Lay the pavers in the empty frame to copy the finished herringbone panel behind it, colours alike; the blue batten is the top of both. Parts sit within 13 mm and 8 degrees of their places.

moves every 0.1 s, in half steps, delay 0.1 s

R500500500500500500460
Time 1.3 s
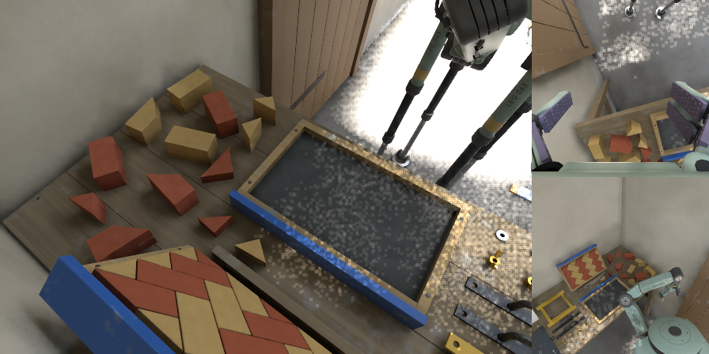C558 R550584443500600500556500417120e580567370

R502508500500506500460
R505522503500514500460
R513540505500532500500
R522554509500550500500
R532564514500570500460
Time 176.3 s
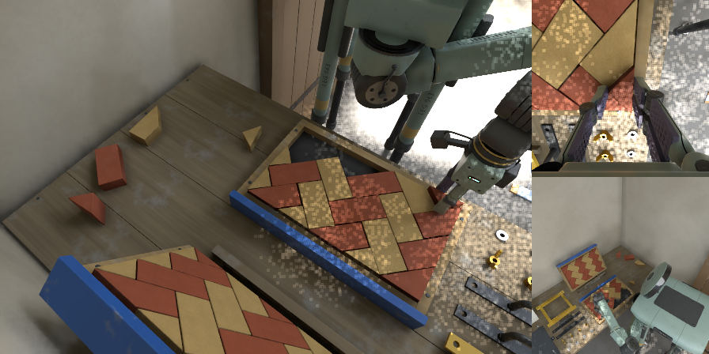C558 R584635323501600500560499580034e646593385

hold
hold
hold
R500500500500500500530
hold
hold
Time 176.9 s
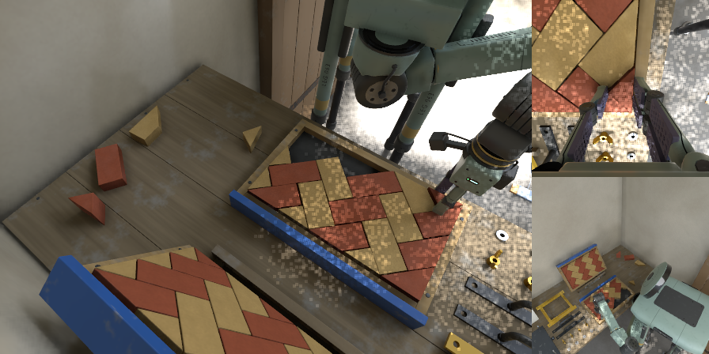C558 R584636323500600500560499580034e647593385

hold
hold
hold
hold
R500492500
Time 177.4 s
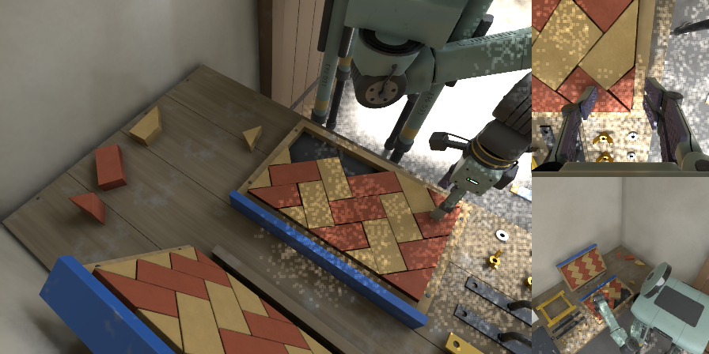C558 R584636323500600500560499580064e647593385

R500482500
R498468499
R494458500
R479462498500502500500
R458478498500504500500e484470476
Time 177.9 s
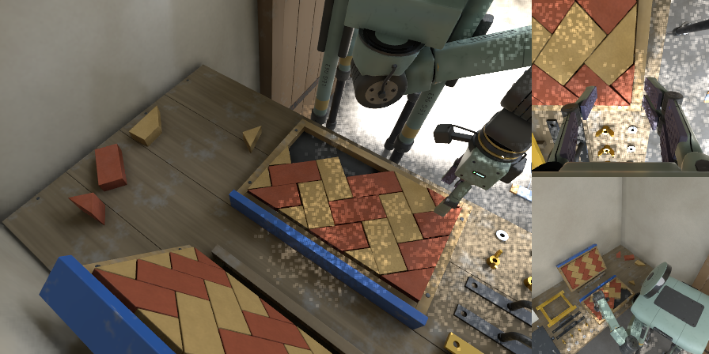C558 R582628323500600500561500580064e645589383

R430492496500506500500e480474448
R404498494500506500500e475488411
R389500492501508502500e463498386
R376500492501508502500e447496374
R372500493500508500500e432502366
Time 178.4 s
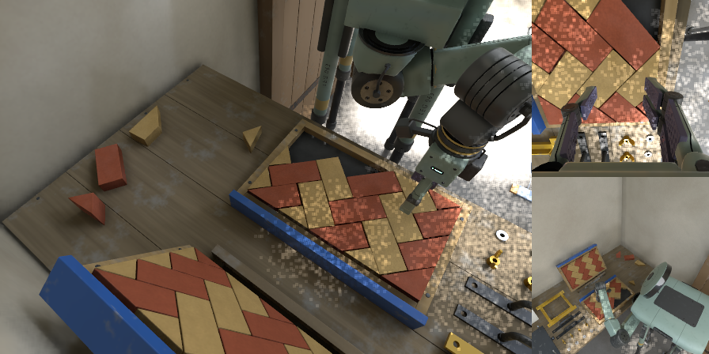C558 R559626321500600500565499576064e635585358

R372500493500510500500e419492380
R372502493501510502500e409480400
R372500493499508502500e399494401
R374500493499508502500e395498411
R372500491499510502500e383508412
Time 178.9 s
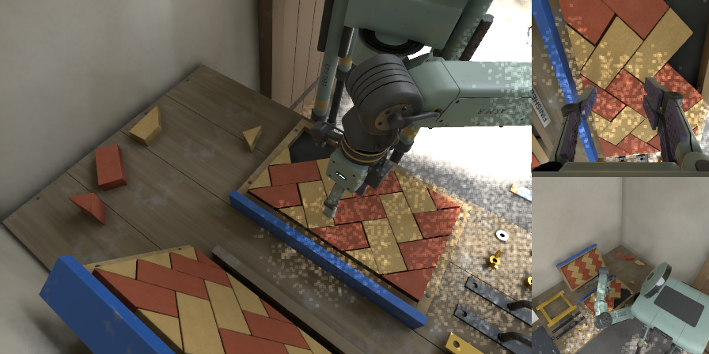C558 R528626320501600500571499571064e615582335

R372500491499510502500e378512424
R372502491501508502500
R372502491501508502500
R374500491498510501500
R371500489498510501500
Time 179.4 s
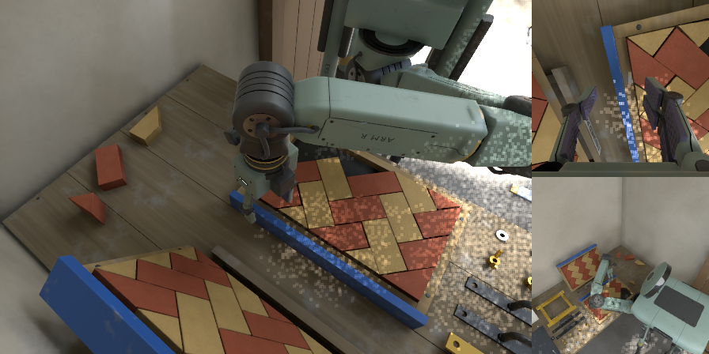C558 R490626318501600501577499564064e575581316

R374502491499508502500
R388502490499508502500
R405500491499508502500
R431500492
R456502495499502502500
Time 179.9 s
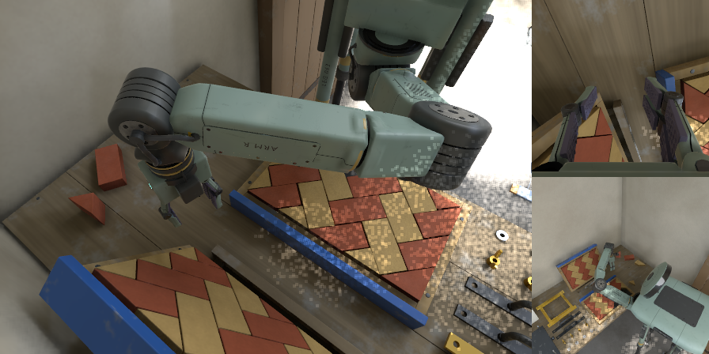C558 R460626316501600501582499558064e547582315

R480502496
hold
hold
hold
hold
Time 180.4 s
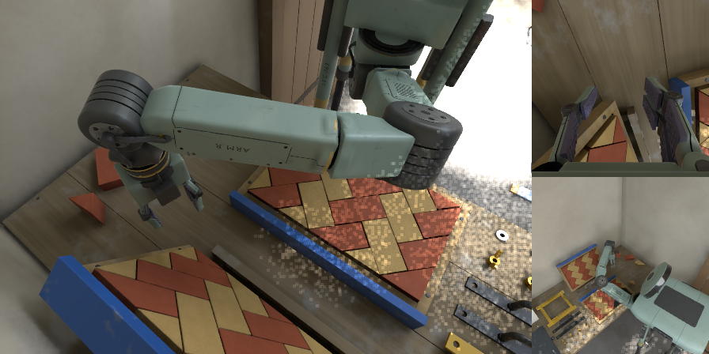C558 R456626315500600500582500557064e545583315

hold
B499500498
B498499486
B496498469
B494497454
B493496445
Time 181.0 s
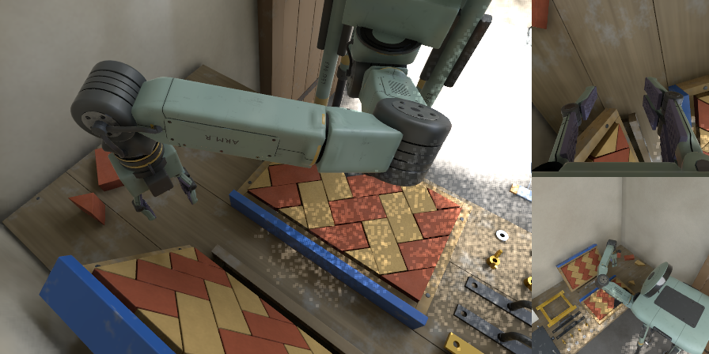C558 R449626325500600500585500552064e535583321

B493496447
B494497457
B497498474
hold
hold
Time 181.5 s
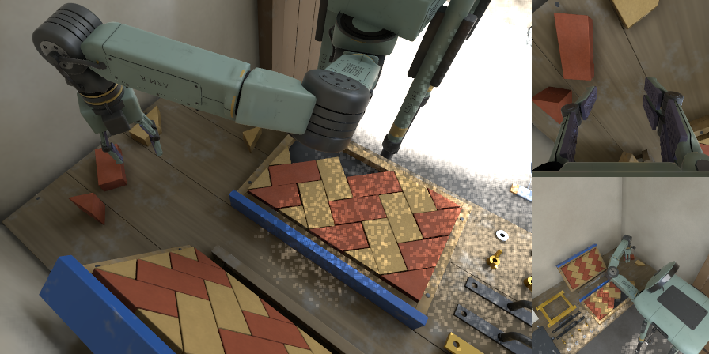C558 R432626350500600500592500539064e519583332

hold
hold
hold
R489500501
R476500502500502500500
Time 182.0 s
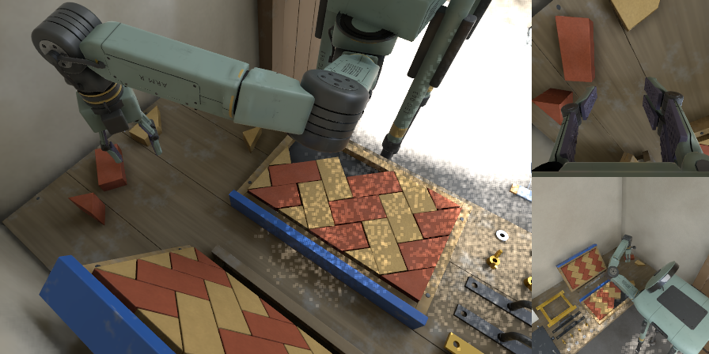C558 R432626350500600500592500539064e518583332

R453502506
R436504508500504500500
R426508511500506500500
R428512510
R447512507498502501500
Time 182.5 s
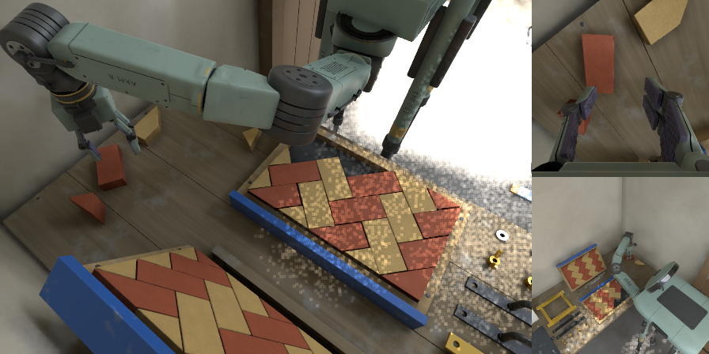C558 R417627352501600501593499536064e502586339

R465510503
R485506502499502503500
R496502500
hold
hold
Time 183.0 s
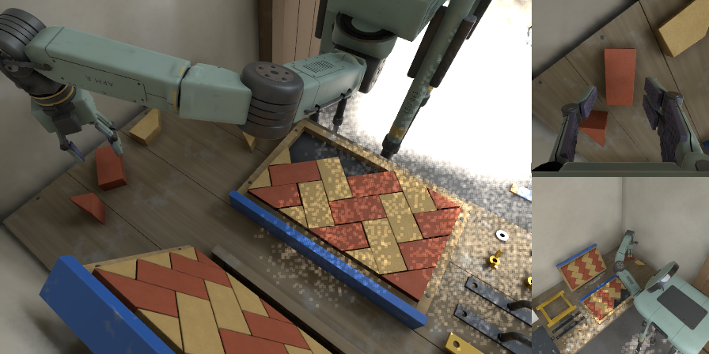C558 R410629352500600500594500535064e498587342

R499510503
R497520504
R497532504500502500500
R497538504
R500538500
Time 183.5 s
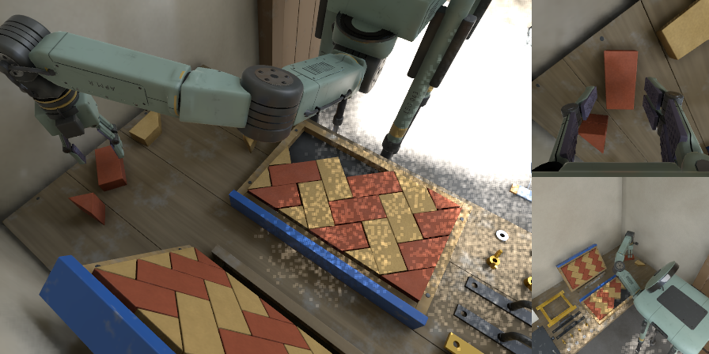C558 R410634353500600500594500534064e498590340

R500532500
R500522500
R500514500
hold
hold
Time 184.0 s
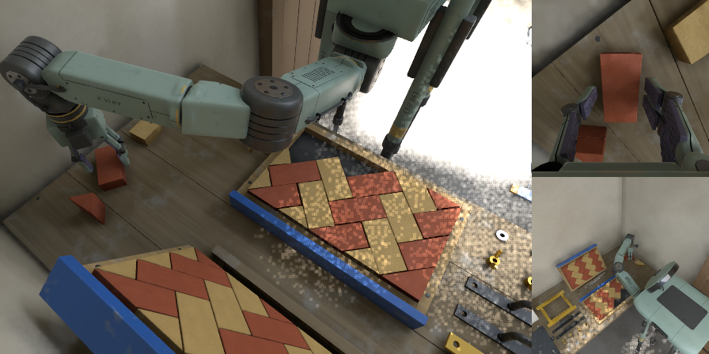C558 R410641353500600500594500534065e498592339

hold
R500500500500500500477
hold
hold
hold
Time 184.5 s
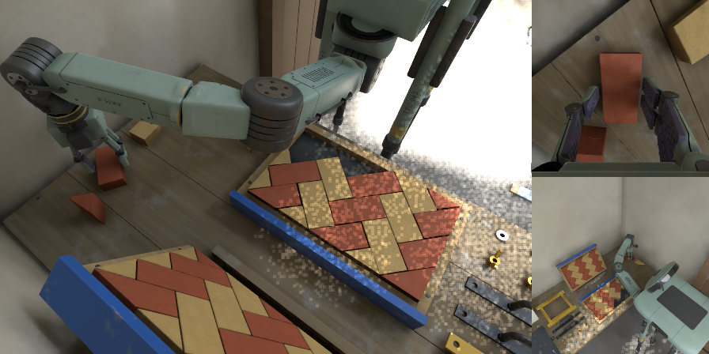C558 R410641353500600500594500534051e498592339

hold
hold
R500492500
R500482500
R501462502
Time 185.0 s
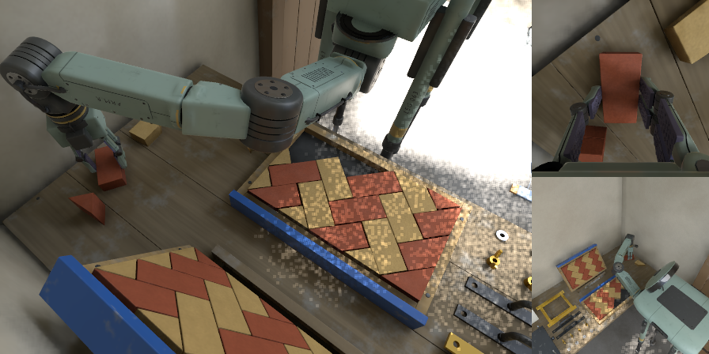C558 R410639353500600500594500534050e498592339

R505442502500498500500
R519430501500494500500
R539432501500486500500
R565448502500478500500
R591470502499470498500
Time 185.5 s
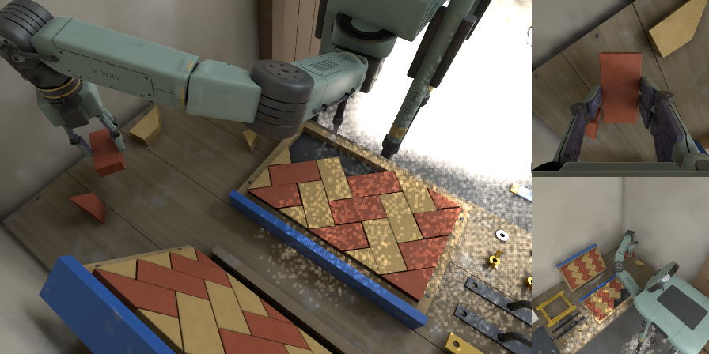C558 R416625354499600500591501541050e502585340

R612486504501462497500e599486452
R624494504502458499500e607500450
R625498503502456499500
R628500504501456497500e609510462
R631498505501456497500e609516469
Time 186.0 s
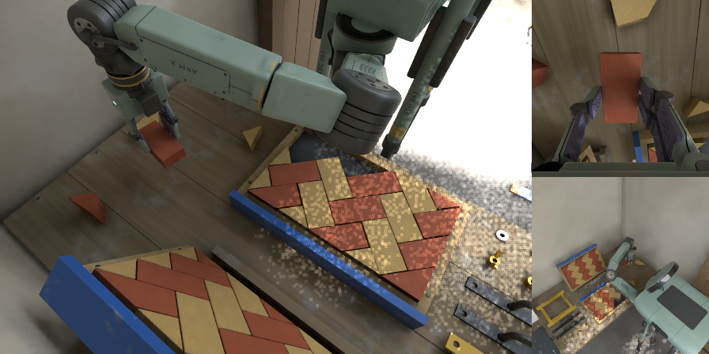C558 R450622355499600499568501573050e534582327

R630498503503456498500
R628498504503454498500
R631498505501454497500
R631500505501456497500
R631500505502456499500
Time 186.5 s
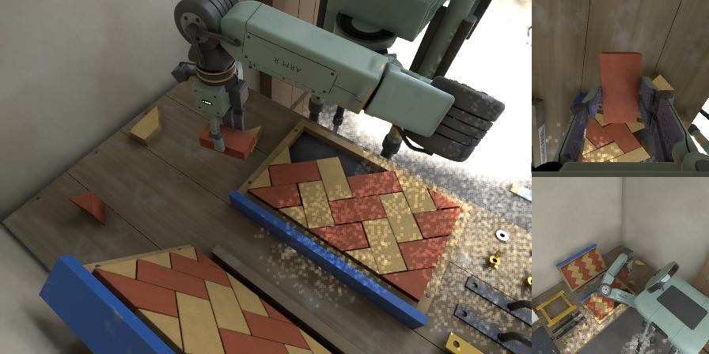C558 R485623356499600499533501594050e568582327

R629500506502456499500
R629502506501454497500
R615510505501458497500e625514561
R599520505502466499500e611518564
R580522504502474499500
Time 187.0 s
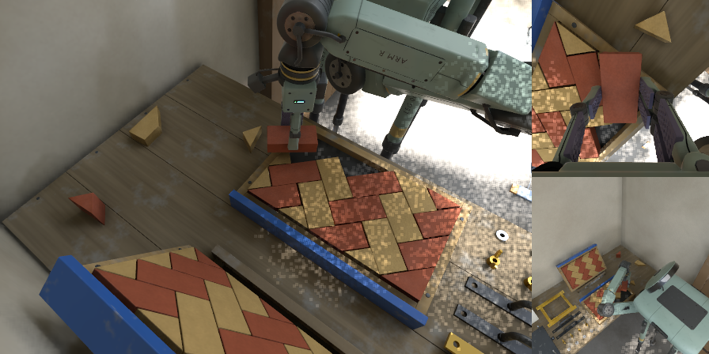C558 R516625357499600499495501600050e603586340

R551516501502482499500
R527508499502490499500
R509502500
R503500501
hold
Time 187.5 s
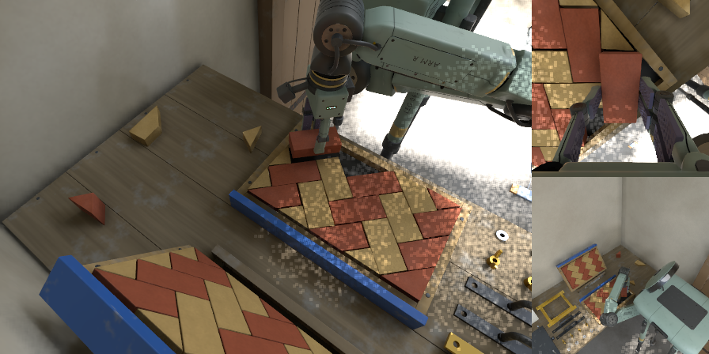C558 R524628358500600500487500599050e610590345

R500498500
R500500500
R500504500
R501508502
R503510501
R503510501
